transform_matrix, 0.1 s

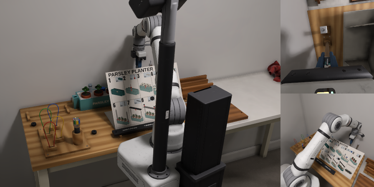R 661 -231 190, 1 0 -100, -98 19 -1, 16. Base. Camera -875 784 984, 74 -50 -46, -55 -84 3
matrix: -0.188 -0.982 0.010 0.661 -0.982 0.188 -0.002 -0.231 0.000 -0.010 -1.000 0.190; gripper: 0.016
base: 0.000 0.000 0.000

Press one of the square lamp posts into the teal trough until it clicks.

matrix: -0.188 -0.982 0.012 0.661 -0.982 0.188 -0.002 -0.231 0.000 -0.012 -1.000 0.191; gripper: 0.000
base: 0.000 0.000 -0.001
